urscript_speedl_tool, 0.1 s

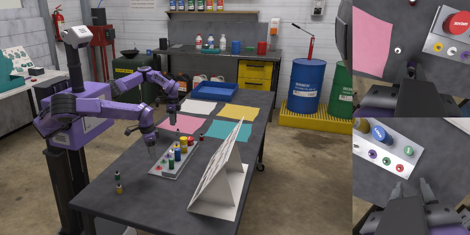R -124 689 1164, 13 99 5, 28 1 -96, 46. L -31 702 1546, 0 100 1, -29 1 -96, 23. Base. Camera 817, -1 40 92, 100 2 0

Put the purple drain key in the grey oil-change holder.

speedl(in_tool([-0.174, 0.065, -0.022, 0.04, 0.16, -0.16]), a=5) # right
rq_move(130) # right
speedl(in_tool([0.020, 0.195, 0.019, 0.01, 0.00, -0.09]), a=5) # left
rq_move(255) # left
set_base([0.000, 0.000, 0.00])
